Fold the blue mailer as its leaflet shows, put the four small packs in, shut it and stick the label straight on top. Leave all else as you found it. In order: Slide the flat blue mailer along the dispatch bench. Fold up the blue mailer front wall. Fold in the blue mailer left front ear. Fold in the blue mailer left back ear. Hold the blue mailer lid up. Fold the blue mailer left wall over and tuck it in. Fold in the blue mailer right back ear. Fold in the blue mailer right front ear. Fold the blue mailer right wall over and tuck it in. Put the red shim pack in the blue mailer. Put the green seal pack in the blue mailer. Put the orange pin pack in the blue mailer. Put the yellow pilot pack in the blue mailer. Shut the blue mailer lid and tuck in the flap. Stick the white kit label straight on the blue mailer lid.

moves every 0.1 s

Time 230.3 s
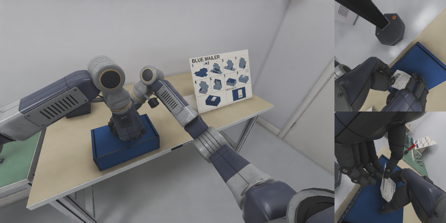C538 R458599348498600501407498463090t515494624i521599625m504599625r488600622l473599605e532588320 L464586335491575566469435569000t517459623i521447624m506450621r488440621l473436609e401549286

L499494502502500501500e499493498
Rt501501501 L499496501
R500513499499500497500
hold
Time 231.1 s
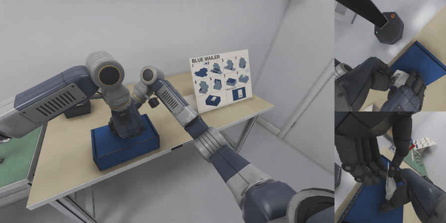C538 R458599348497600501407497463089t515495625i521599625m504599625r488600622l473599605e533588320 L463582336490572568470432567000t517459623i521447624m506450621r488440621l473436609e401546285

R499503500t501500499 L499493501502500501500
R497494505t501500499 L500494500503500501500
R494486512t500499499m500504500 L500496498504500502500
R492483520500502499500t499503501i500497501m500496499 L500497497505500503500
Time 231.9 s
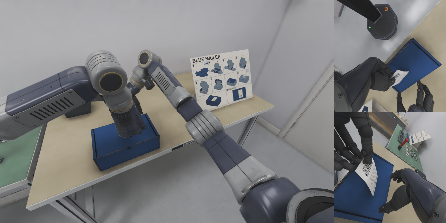C538 R457591363500600499405500470090t515494624i521599625m504600625r488600622l473599605e526571323 L463579336485562577475422557000t517459623i521447624m506450621r488440621l473436609e401543284

R530493516501506500500e522496505 L499500502506500503500
R534496510501505500500e525504504 L498500505506500502500
R533497506500504500500e521507502 L497500507505500502500
R529499504500503500500e519507501 L495500509
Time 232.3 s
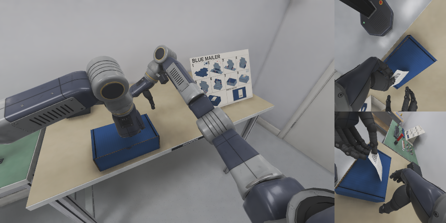C538 R470588369500600500402500478090t515494624i521599625m504600625r488600622l473599605e535572324 L462579339483554582478417551000t517459623i521447624m506450621r488440621l473436609e400542283

R524500502500502500500 L495500509
R514501500500501500500
R504500499 L499500500
hold
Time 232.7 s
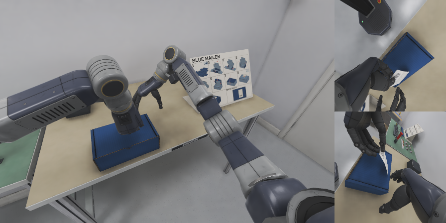C538 R477589370500600500402500480090t515494624i521599625m504600625r488600622l473599605e540574324 L461579341483554582478416550000t517459623i521447624m506450621r488440621l473436609e400543283

hold
hold
hold
hold
L501499498
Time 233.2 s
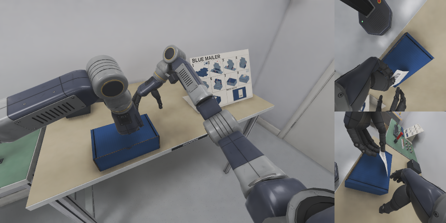C538 R477589370500600500402500480090t515494624i521599625m504600625r488600622l473599605e540574324 L461579341483554582478416550000t517459623i521447624m506450621r488440621l473436609e400543283

hold
hold
L501500499
hold
R499499498t500509500i500491500m500492500r500493500l500493503 L500501500498502504500
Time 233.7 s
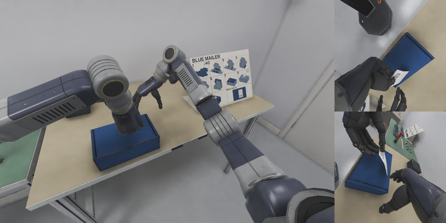C538 R477589370500600500402500480090t515494624i521599625m504600625r488599622l473599605e540574324 L461579341483554582479416551000t517459623i521447624m506450621r488440621l473436609e400543283

R495499496t500513500i500488500m500488500r500489500l500490504 L498503503494505512500e514490507
R492500494i500488500m500488500r500489500 L499505503493506513500
R492501493t500511500i500488500m500488500r500489500l500491502 L501508499496504508500
R491500492t500512500i500488500m500488500r500489500l500486501 L502510494
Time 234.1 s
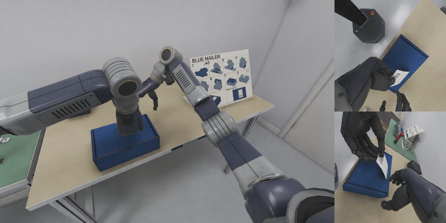C538 R473589368500600500402500480059t515509624i521583626m504584625r488585622l473587609e539575324 L461582342480558579495419558000t517459623i521447624m506450621r488440621l473436609e405540286

R490500492t500512500i500488500m500488500r500489500 L503511492
R491500492t500510500i500495500m500495500r500489500l500491500 L503511492500500500500
R492500493t500502500i500495500m500495500r500495500l500497500 L503510492
R492500494t500502500m500496500r500496500l500498500 L504510493
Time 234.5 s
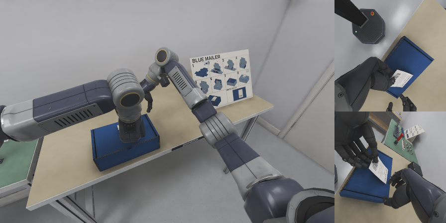C538 R470589365500600500402500480041t515519625i521575625m504576625r488574622l473576610e537576324 L462587339480558579495419558000t517459623i521447624m506450621r488440621l473436609e405542286

R493500495m500498500 L503511493
R495499496t501511498i500494499m500497499 L502509494
R497499497t500502500i500498500m500499500
Ri500501500
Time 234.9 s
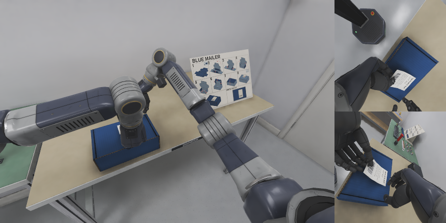C538 R467589364500600500402500480031t515524624i521569625m504572625r488573622l473575610e536576323 L463590337480558579495419558000t517459623i521447624m506450621r488440621l473436609e405544287

hold
hold
R496501492500498500500 L500503499498500499500
R490502485500495500500 L500506500496500498500
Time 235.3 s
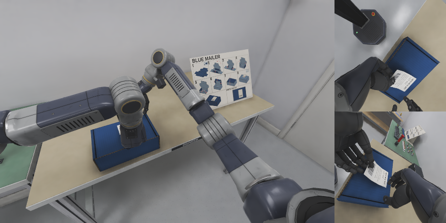C538 R466590362500600500403500477035t515522624i521572625m504572625r488573622l473575610e535577323 L463591337481559578494420560000t517459623i521447624m506450621r488440621l473436609e405545287

R486503481500494500500 L499506500495500498500
R486504481500494500500 L499506499495500497500
R487507481500493500500 L500506499495500497500e499503500
R489509482500493500500 L500505500496500498500
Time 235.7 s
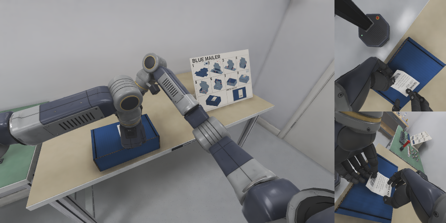C538 R460592354500600500405500468035t515522624i521572625m504572625r488573622l473575610e532579322 L463594337483566573491425566000t517459623i521447624m506450621r488440621l473436609e405547287

R491510484500494500500 L500504500496500498500
R493511487500496500500 L500504500496500498500
R497510492500498500500
R500510497
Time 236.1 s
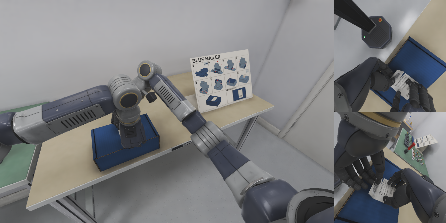C538 R457597350500600500407500463035t515522624i521572625m504572625r488573622l473575610e531583321 L463596337484569570489428569000t517459623i521447624m506450621r488440621l473436609e405548287

R501509499
R500509499
Rm500501500
R501507500
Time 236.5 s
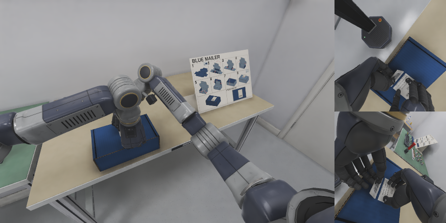C538 R457598350500600501407500463035t515521624i521572625m504572625r488573622l473575610e531584321 L462596338484569570490428569000t517459623i521447624m506450621r488440621l473436609e404548288

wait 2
Rm501502501 Lt501492498i500504499m500504498
Lt500501500i500501500m500501500
Lt500502500i500498500m500498500r500498500l500498500
Ri499500500m500502501 Lt500503500i500497500m500497500r500497500l500497500
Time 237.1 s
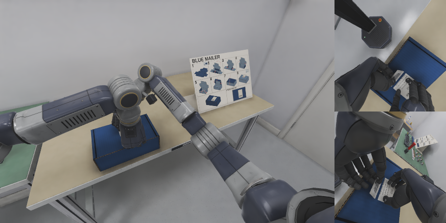C538 R457598350500600500407500463035t515521624i521572625m504572625r488573622l473575610e531584321 L462596338484569570490428569000t517460624i521447625m506450622r488440621l473436609e405548288

Lt500503500i500495500m500496500r500495500l500495500
Lt500504500i500495500m500496500
L500500499i500496500r500500501l500501500
Li500497500r500502500l500503500
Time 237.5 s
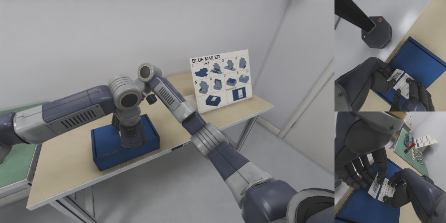C538 R457598350500600500407500463035t515522624i521572625m504572625r488573622l473575610e531584321 L462596338484569570490428569006t517464624i521441624m506444622r488436621l473432609e405548288

hold
Rt499499500m499503501 Li500498500m501500500
Li500500501
Ri500500501m499503502 Li500501500
hold
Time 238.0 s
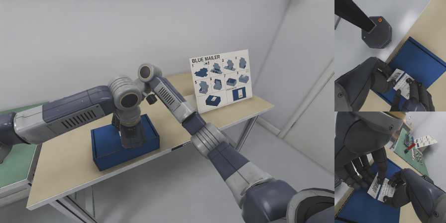C538 R457598350499600500407500463035t515521624i520572625m504572625r488573622l473575610e531584321 L463596338484569570490428569008t517465624i521440625m507444622r488438621l473435609e404548288

Ri501500501m500503502
Lm500501499
Ri501501500
hold
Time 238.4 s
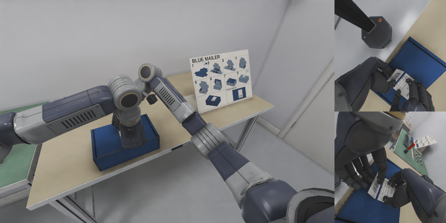C538 R457598350499600500407499463035t515521624i521572626m504572625r488573622l473575610e531585321 L462596338484569570490428569007t517465624i521441625m507444621r488438621l473435609e405548288

L499500500t500501500i500499500m499499501
Rt499500501 Lt499502500i500498500m499497502
Rm500504502 Lt498503501i500498501m499495503
Li500498501m498495503r500499500
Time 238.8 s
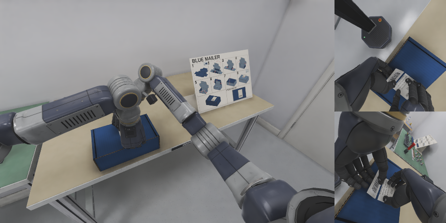C538 R457598351499600501407499463035t515522625i521572626m504572626r488573622l473575610e531585321 L462596338484569570490428569012t516467624i521439625m506441624r488438621l473435609e404548288

Rm500504501 Lt499502501
Rt499499500 L500499499l499501500
Rm500505501 L501499497m499498501
L503498494m499498501
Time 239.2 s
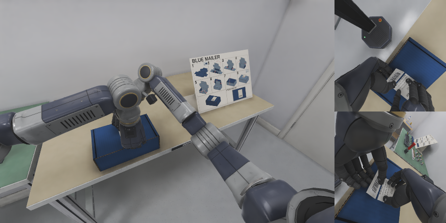C538 R457598350500600501407500463035t515522625i521573626m504572625r488573622l473575610e531584321 L463596337484569570490428569015t515468625i521438625m504439625r488437621l472435609e404548288

L505497490m499497501
Ri499500499 L505497488
L506496486m500498500
Rm499504501 L507495484m501500500
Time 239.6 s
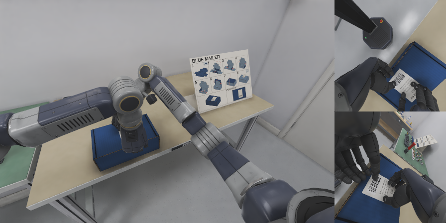C538 R457598351500600501407500463035t515522625i521572625m504573625r488573622l473575610e531584321 L465594332484569571490428568016t515468625i521438625m504437626r488437621l472435609e404548288

L507495481
Rt499498499 L504495480e499494498
Ri501500501 L501497487
hold
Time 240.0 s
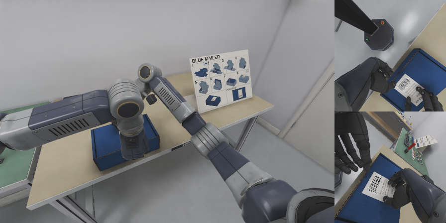C538 R457598351500600501407500463036t515521624i520572625m504573625r488573622l473575610e531584321 L467592325484569571490428568016t515468625i521438625m504437626r488437621l472435609e404546287

R501507500i500501500m500503501
Rt501505500i500499500m500500501 L500500500
Rt501510499i500497499m500498500
Rt501514498i500495499m501497500
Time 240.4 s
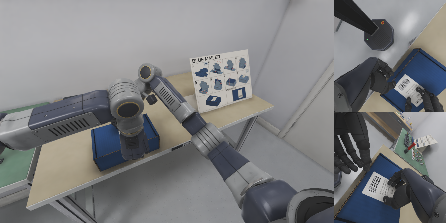C538 R457598350499600500407499463033t515523624i521570625m504573625r488573622l473575610e531585321 L467592325484569570490428569016t515468625i521438625m504437626r488437621l472435609e404546287

R501504499i500495499 L495496496498494497500t500508500i500492500m500493500r500493500l500492500
R501499499t501507499 L486489489496483492500t500516500i500484500m500485500r500489500l501487500
R500495501t499489502i500504501m500501501 L480485484495475488500t500523500i500477500m500478500r500483501l499478500
R498491504 L478485482494472486500t500521500i500479500r500480500l500483500e474504480
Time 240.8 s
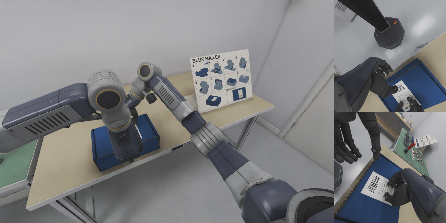C538 R457598350500600500407500463022t516532622i521568624m504571625r488573622l473575610e531584320 L461589320477575562467434567044t515482625i521424626m504423626r488426622l472422610e398547283

R497491504i500505501 L481489486495477489500m500487499r500484500l501489499e478504482
L491495493498488495500e489503491
R500499500 L499499498499497499500i500499500l500497499e497501498
L502500500
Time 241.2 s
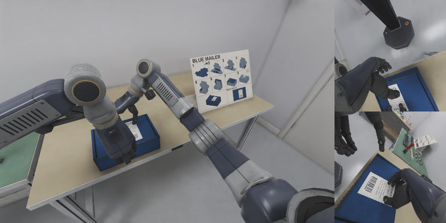C538 R456596352500600500407500463036t514521624i521572625m504573625r488573622l473575610e529581321 L456586317473580553446442561070t515496625i521411626m504411625r488411622l473410609e393548278

hold
hold
R497499505 L490496494498488494500
R493500512 L479492489495476488500
